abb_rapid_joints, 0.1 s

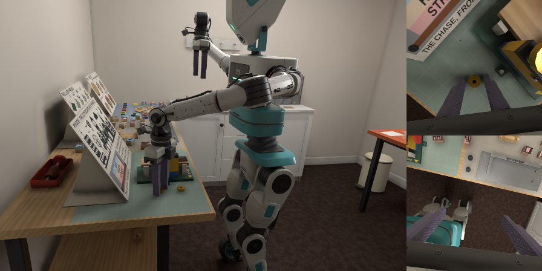R joints 138 56 -90 125 -44 106 -105, 262 -216 1196, 0 0 -100, 0 -100 0, 128. L joints 91 43 -112 80 94 -70 -3, 529 289 855, 0 1 -100, -63 -77 -1, 42. Torso joints 395. Base. Camera 655 1122 1327, -29 -91 -31, -96 29 5
T_ROB_R: MoveAbsJ [137.9,56.4,-89.8,124.9,-44.0,105.8,-104.6], vmax, fine, tool0;
T_ROB_R: g_MoveTo 128.0;
T_ROB_L: MoveAbsJ [91.1,42.9,-111.6,80.1,94.3,-69.8,-2.8], vmax, fine, tool0;
T_ROB_L: g_MoveTo 42.2;
Set_torso [394.9];
Set_base [0.0,0.0,0.0];

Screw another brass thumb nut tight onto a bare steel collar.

T_ROB_L: MoveAbsJ [91.1,42.9,-111.5,80.1,94.3,-69.8,-2.9], vmax, fine, tool0;
T_ROB_L: g_MoveTo 2.2;
